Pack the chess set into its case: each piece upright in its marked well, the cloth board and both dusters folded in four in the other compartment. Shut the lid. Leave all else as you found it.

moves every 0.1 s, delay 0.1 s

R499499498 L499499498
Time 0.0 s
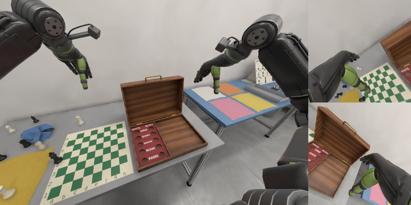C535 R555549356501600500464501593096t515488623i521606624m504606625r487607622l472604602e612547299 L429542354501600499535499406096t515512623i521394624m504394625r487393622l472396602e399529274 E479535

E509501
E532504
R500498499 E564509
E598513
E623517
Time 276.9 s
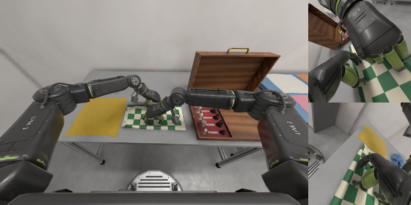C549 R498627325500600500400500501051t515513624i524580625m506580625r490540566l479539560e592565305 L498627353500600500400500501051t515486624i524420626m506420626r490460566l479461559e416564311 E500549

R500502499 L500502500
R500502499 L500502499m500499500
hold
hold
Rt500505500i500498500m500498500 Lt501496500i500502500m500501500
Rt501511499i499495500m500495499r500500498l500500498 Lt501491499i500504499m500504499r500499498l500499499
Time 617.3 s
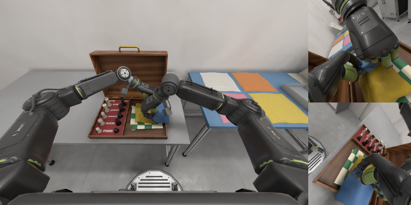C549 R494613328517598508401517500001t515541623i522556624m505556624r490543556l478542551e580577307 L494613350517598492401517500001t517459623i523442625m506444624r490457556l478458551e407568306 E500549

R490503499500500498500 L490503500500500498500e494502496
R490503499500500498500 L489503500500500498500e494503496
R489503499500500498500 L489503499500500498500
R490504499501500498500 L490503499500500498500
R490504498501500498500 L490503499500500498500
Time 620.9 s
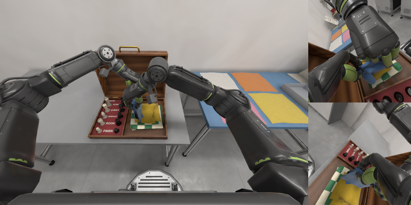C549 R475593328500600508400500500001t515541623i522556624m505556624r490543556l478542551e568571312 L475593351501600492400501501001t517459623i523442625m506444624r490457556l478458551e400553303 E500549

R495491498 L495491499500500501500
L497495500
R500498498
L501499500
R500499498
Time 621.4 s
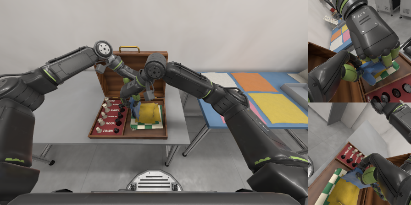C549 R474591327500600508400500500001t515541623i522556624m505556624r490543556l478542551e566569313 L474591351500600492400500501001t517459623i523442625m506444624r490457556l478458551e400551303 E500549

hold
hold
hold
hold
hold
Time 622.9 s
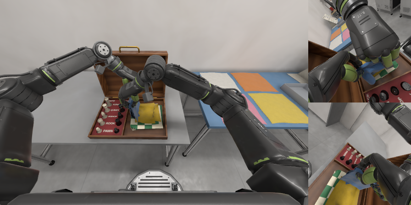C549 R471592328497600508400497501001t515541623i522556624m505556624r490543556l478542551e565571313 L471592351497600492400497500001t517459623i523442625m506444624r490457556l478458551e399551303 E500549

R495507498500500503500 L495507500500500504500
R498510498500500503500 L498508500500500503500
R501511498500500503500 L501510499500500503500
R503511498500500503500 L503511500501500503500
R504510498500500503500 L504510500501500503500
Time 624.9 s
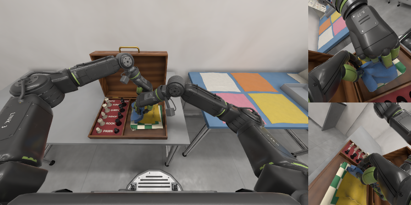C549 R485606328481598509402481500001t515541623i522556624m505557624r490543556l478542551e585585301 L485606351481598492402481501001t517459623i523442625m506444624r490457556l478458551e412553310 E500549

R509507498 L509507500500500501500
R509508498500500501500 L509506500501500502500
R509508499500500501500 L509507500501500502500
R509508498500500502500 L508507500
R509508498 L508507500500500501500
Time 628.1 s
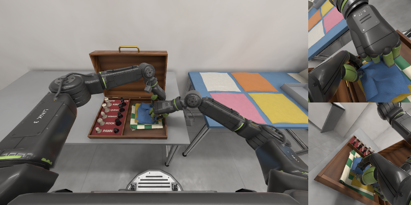C549 R501618327472596508404472500009t515535624i523560625m506560625r490540564l479539558e600592287 L501618351472596492404472501009t516465624i524440625m506441626r490459564l479461557e430557315 E500549

R501499499500500499500t500494500i500505500m500505500r500500501 L501499499t499506500i500495500m500494500l500500502
R501499499500500499500t500499500i500500499m500500499r500500501 L501498499500500499500t500501500i500499500m500499500
R501499499500500499500t500495500i500505500m500505500 Lt500505500i500496500m500495500
R500498499500500499500t500499500i500501500m500501500 L501498498500500499500t500501500i500499500m500499500
R500498499500500499500t500495500i500505500m500505500 Lt500505500i500495500m500495500
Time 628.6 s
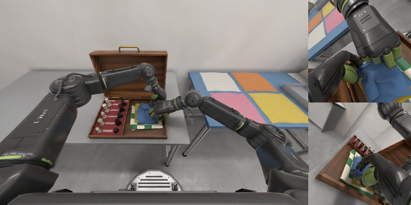C549 R502618328473596508404473500023t515528624i524566625m506566625r490540566l479539559e600591287 L502618351473596492404473501023t515472625i524434625m506434626r490460566l478461560e430557315 E500549

R501498499500500499500t500499500i500501500m500501500 L501498499501500499500t501501500i500499500m500499500
R501498499500500498500t500495500i500505500m500505500 Lt501505500i500495500m500495500
R501497499t500499500i500501500m500501500 L501497499500500498500t500501500i500499500m500499500
R501495499500500498500t500497500i500503500m500503500 L501495499500500497500t500504500i500497500m500497500
R502492500500500497500t500499500i500501500m500501500 L502493499500500497500t500501500i500499500m501500500
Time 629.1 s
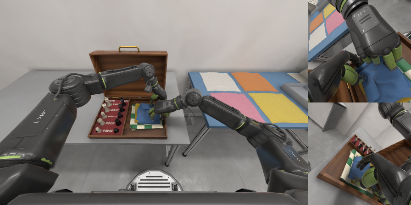C549 R503618327476597508403476500031t515524624i524570625m506570625r490540566l479539559e600590288 L503617351476597492403476501031t515476625i524430625m506430626r490460566l478461560e429557315 E500549

R502491499500500497500t500498500i500502500m500502500 L502491499500500497500t500502500i500498500m500498500
R502491499500500497500i500501500m500501500 L502490499500500497500i500499500m500499500
R502490499500500497500t500498500i500502500m500501500 L502490499500500496500t500502500i500499500m500498500
R502490499500500496500i500501500 L502491499500500496500t500501500m500499500
R501490499500500496500i500501500m500501500 L501490499500500497500t500501500i500499500m500499500
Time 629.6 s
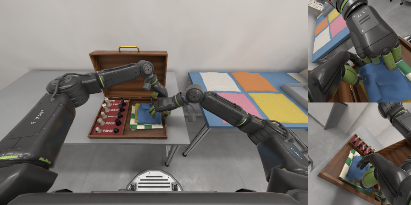C549 R505613327481598508402481500036t515522624i524572625m506572625r490540566l479539559e600586290 L504613351482598493402482501036t515479624i524428625m506428626r490460566l478461560e428557315 E500549

R501488499500500496500m500501500 L501488499500500497500
R500484499500500496500t501499500i500501500m500501500 L501484499500500496500t500501500i500499500m500499500
R499479499500500495500m500501500 L499480499500500495500
R498477499500500495500t500498500i500501500m500501500 L498477499500500494500t500502500i500499500m500499500
R497477499500500495500 L498477499500500494500t500501500e493492499
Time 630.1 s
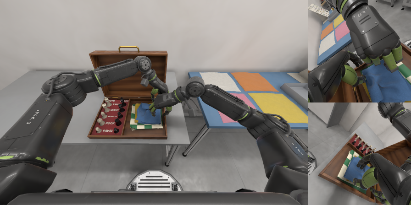C549 R505605328489599508401489501038t515520624i524574625m506574625r490540566l479539559e598581295 L505605351489599492401489501038t515479624i524427626m506426626r490460566l478461560e425555314 E500549

R497477499500500494500i500501500m500501500 L498477499500500495500t500501500i500499500m500499500
R498477499500500494500t500499500 L498477499500500495500
R499480499500500495500i500501500m500501500 L498480498500500495500t500501500i500499500
R499484499500500497500 L498484499500500496500
R499490499500500498500 L499490499
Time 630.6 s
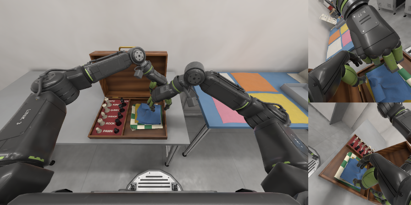C549 R505595328499600508400499501041t515519624i524575625m506575625r490540566l479539559e594573301 L505595351499600493400499501041t515481624i524425626m506425626r490460566l478461560e421553313 E500549

R499495499
hold
hold
L500498499
R500495499e501493500 L500495499e501495500
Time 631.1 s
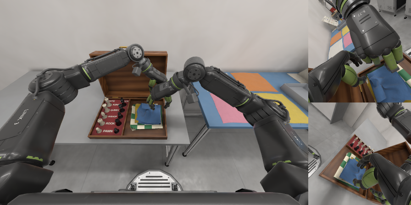C549 R505593328500600508400500501041t515519624i524575625m507575625r490540566l479539559e593573302 L505593351500600492400500501041t515481624i524425626m506425626r490460566l478461560e421553313 E500549

R500489499e501487500 L500488499e501489500
R500481499e501481500 L500481499e500482500
R499476498e500478501 L499476499e501478500
R499473499e499476502 L499473499e501477500
R500476499e499479501 L499476499e501480500
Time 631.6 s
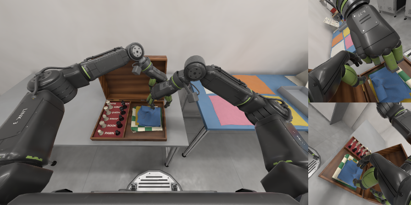C549 R505592327500600508400500501041t515519624i524575625m507575625r490540566l479539559e594571302 L504591351500600492400500501041t515481624i524425626m506425626r490460566l478461560e421551313 E500549

R500478499e499480500 L500478499e501480500
R500478499e499479500 L500478498e501479500
R499478499e499478500 L500478498e501478500
R499476498e499478500 L499476499e501478500
R500476498e500478500 L499476499e501478500
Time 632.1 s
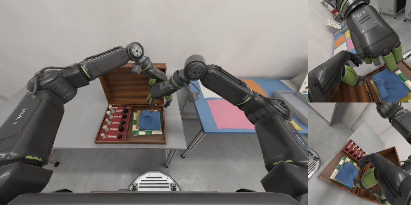C549 R505592327500600508400500501041t515519624i524575625m507575625r490540566l479539559e594571302 L505591351500600492400500501041t515481624i524425626m506425626r490460566l478461560e421551313 E500549

R500478499e500479500 L500478499e501479500
R500479499e500480500 L500479498e501480500
R499480499e499481500 L500480499e501481500
R499484499e500482499 L499484499e501482500
R499491499e500489499 L499490499
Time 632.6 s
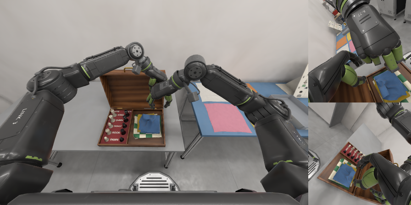C549 R505592327500600508400500500041t515519624i524575625m507575625r490540566l479539559e594571302 L505592351500600492400500501041t515481624i524425626m506425626r490460566l478461560e421552313 E500549

hold
R500499498
hold
L500498498
hold
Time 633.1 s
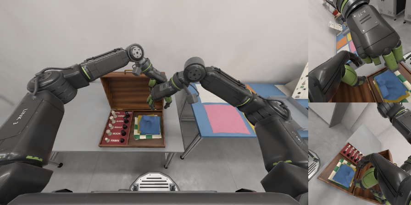C549 R505593327500600508400500501041t515519624i524575625m507575625r490540566l479539559e594572301 L505593351500600492400500501041t515481624i524425626m506425626r490460566l478461560e421552313 E500549

B496500500
B484500500
B467500500
B454500500
B449500499
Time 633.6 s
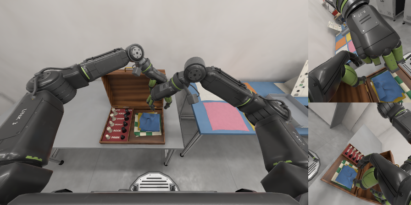C549 R505593325500600508400500500041t515519624i524575625m506575625r490540566l479539559e594571298 L505593349500600492400500501041t515481624i524425626m506425626r490460566l478461560e420551309 E500549

B452500499
B461500500
B477500500
hold
hold
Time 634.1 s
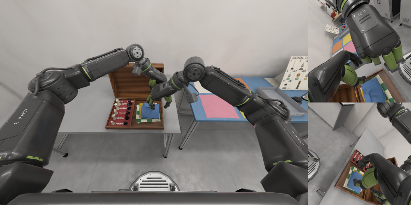C548 R505593329500600509400500501041t515519624i524575625m506575625r490540566l479539559e594572304 L504593352500600493400500501041t515481624i524425626m506425626r490460566l478461560e421552316 E500549

hold
hold
hold
hold
hold
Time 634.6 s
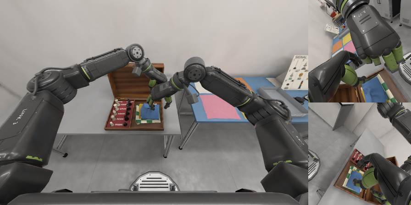C549 R505593327500600508400500501041t515519624i524575625m506575625r490540566l479539559e594572302 L505593350500600492400500501041t515481624i524425626m506425626r490460566l478461560e420552313 E500549

hold
hold
hold
R505498498500502500500 L495495501500497499500
R511497498500505500500t500499500i500501500m500501500 L490490504501493498500i500501500
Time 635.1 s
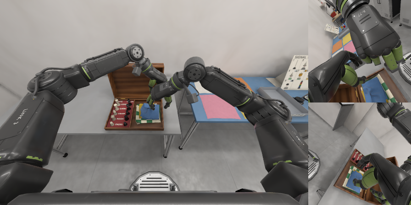C549 R506593327500600508400500502041t515519624i524575625m506575625r490540566l479539559e595572301 L504593351500600492400500499041t515481624i524425626m506425626r490460566l478461560e420552312 E500549

R517496500500508500500 L484485508501488497500
R521495501500510500500t500499500 L480482511501485497500t500499500m500501500
R523495501499510500500 L478481514501484497500
R524495501499510500500t500499500i500501500m500501500 L478481514501484496500t500498500i500501500
R524495501499511500500 L478482513501485496500t500499500
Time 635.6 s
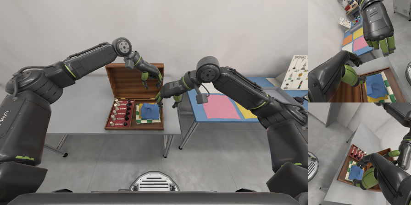C549 R517591328501600507402500518043t515518624i524576625m507576625r490540566l479539559e604570294 L494584358508600495404506473039t515480624i524426626m506426626r490460566l478461560e410549309 E500549

R524495501499511500500t500499500 L478481513501484496500m500501500
R524496501499510500500 L479481513501484496500e484489491
R524495501499510500500t500499500i500501500m500501500 L479481513501484496500i500501500
R524495501499511500500 L479481513501484497500
R523496501499511500500t500499500 L479483513501484497500t500499500m500501500
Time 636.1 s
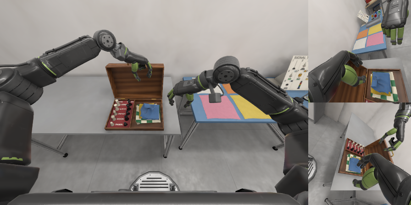C549 R530590329502600505407500538046t515517624i524577625m507578626r490540566l479539559e613568286 L483575366515599500417513446037t515480624i524427626m506427626r490460566l478461560e401544304 E500549

R522498502500511500500 L482485515502484497500
R520500503500512500500t500499500i500501500 L486489517502484497500i500501500
R518501504499513501500 L489492519503484497500t500499500
R518502505499513501500m500501500 L490493520504484498500t500499500m500501500
R517502504500512500500 L490493520504485498500
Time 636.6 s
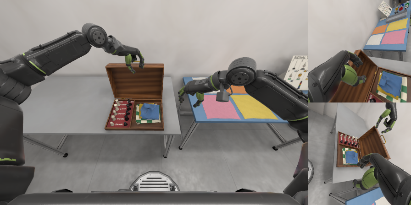C549 R541590331502600503418500558047t515516624i524578625m507578626r490540566l479539559e619567278 L476570377519598509437519425035t515478624i524428625m506428626r490460566l478461560e398542301 E500549

R517502504500513500500t500499500i500501500 L490493520503484498500t500499500
R517502504499513501500 L490494520503484498500e505492502
R517502504499513501500m500501500 L491493519504484498500i500501500
R518502504500513500500 L491493519504484499500
R517502504500512500500t500499500i500501500 L490493520504484499500t500498500m500501500
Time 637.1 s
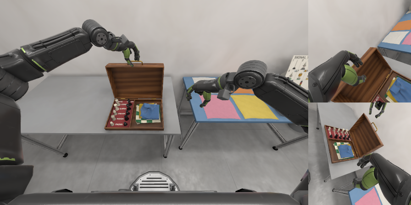C549 R550592334501600502434500576049t515515624i524579625m507579626r490540566l479539559e623565271 L471566388518596520462526411034t515478625i524429625m506429626r490460566l478461560e400538302 E500549

R517502504500512501500 L490493520504484498500t500499500
R517502504499513501500m500501500 L491494520504484498500t500498500i500501500
R517502504499513500500 L490494520504484498500t500499500
R517502504500513500500 L491493519504484498500t500500499
R513501503500510500500 L492494515503487498500t500501500e513496507
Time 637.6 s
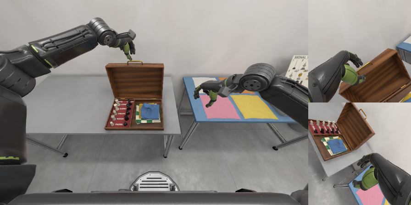C549 R559593337500600500454500589051t514514624i524580625m507580626r490540566l479539559e626564266 L466564400514594531491533406031t515476624i524430625m506430626r490460566l478461560e405536305 E500549

R509500501500507500500 L495495510502491499500e510495504
R505500500500504500500 L496497505501495500500
hold
hold
hold
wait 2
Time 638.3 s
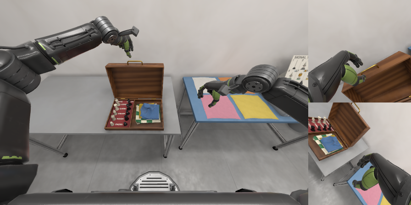C549 R562594338500600500460500592051t514514624i524580625m507580626r490540566l479539559e626563264 L464563404512593534499534406032t515477624i524430625m506430626r490460566l478461560e408535306 E500549

R497498498 L499499498
hold
L498499498
hold
hold
L500502504t500499500m500501500
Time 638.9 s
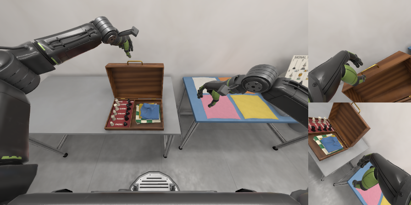C549 R562594337500600500460500592051t515514624i524580625m507580626r490540566l479539559e626563265 L464563404512593534499534406032t515477624i524430625m506430626r490460566l478461560e407535306 E500549

L499506509498500500500i500501500
L499511516496500500500t500494499i500503499m500503499l501500499
L499513521496500500500t500497500i500502500m500502500l501500500
L499514523496500500500t500494499i500503500m500503499l500500499
L499514522496499500500t500500501i500501500m500501500l500501500
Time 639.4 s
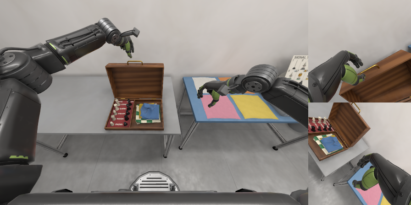C549 R562594337500600500460500592051t515514624i524580625m507580626r490540566l479539559e626563265 L464568412512595528499529404025t515473624i524433625m506432625r490460566l479461559e417538311 E500549

L499513515497499500500t500496499i500502499m500502499l500500499
L500513508t500501500i500499500m500499500l500500501
L500512504500500500500t500501500i500500501m500500501
L500512502m500500501
L500509501
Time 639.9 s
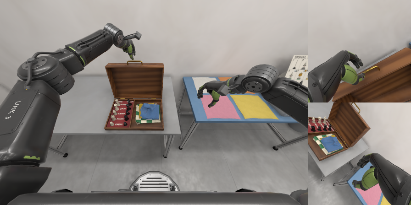C549 R562594337500600500460500592051t515514624i524580625m507580626r490540566l479539559e626563265 L465576418512596524499524403023t515472624i524434626m506433625r490460566l478461560e425542314 E500549

L500507501
hold
hold
hold
hold
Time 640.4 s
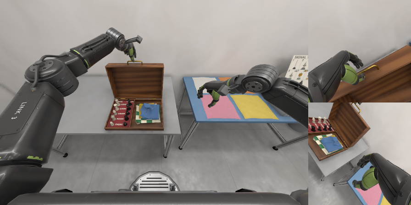C549 R562594337500600500460500592051t515514624i524580625m507580626r490540566l479539559e626563265 L465579419512596524499525403023t515472624i524434626m506434625r490460566l478461560e426544314 E500549

hold
R499499499
hold
L499498498
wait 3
L499501498
L499504499i500501500m500501500
L500507501
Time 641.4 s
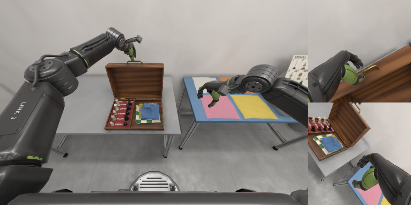C549 R562594337500600500460500592051t515514624i524580625m507580626r490540566l479539559e626563265 L465579419512596524499525403023t515472624i524434626m506434625r490460566l478461560e426544314 E500549

L500508502t500499500i500502500
L500509501i500501500
L500509501t500500501i500502500
L500507501t500496499i500503499m500503499l500500499
L499504500t500497500i500502500m500503500
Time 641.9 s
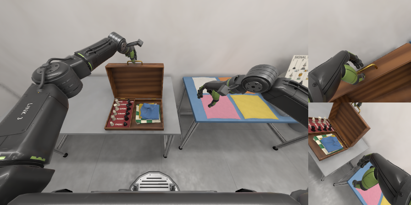C549 R562594337500600500460500592051t515514624i524580625m507580626r490540566l479539559e626563265 L466584421512596524499525403021t515471625i524437626m506435625r490460566l478461560e429547315 E500549

L499502499t500493498i500504499m500503499
L499501498t500499500i500501500m500502500l501500500
L499501498t500496499i500503499m500502499
L499501498t500503501i500499501m500499501
Lt500496499i500502499m500502499r500499499l500500499
